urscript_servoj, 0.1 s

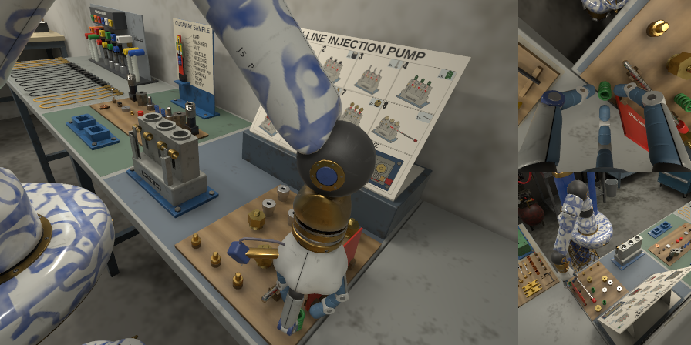R joints 30 36 -26 108 24 41 -85, 342 -346 851, 0 0 -100, 97 25 0, 33, tips 0 -25 146, 21 12 147, -21 12 147. Torso joints 513. Base. Camera 110 -453 1237, 63 56 -54, 69 -72 7
servoj([0.5252, 0.6334, -0.4605, 1.8876, 0.4148, 0.7123, -1.4821])
rq_move(196)
set_thumb([0.000, -0.025, 0.146])
set_index([0.021, 0.012, 0.147])
set_middle([-0.021, 0.012, 0.147])
set_torso([0.513])
set_base([0.000, 0.000, 0.0000])

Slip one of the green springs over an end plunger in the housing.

servoj([0.5291, 0.6428, -0.4554, 1.8885, 0.4216, 0.7024, -1.4810])
set_thumb([0.000, -0.024, 0.146])
set_index([0.022, 0.013, 0.147])
set_middle([-0.021, 0.013, 0.147])
set_base([0.000, 0.000, 0.0004])
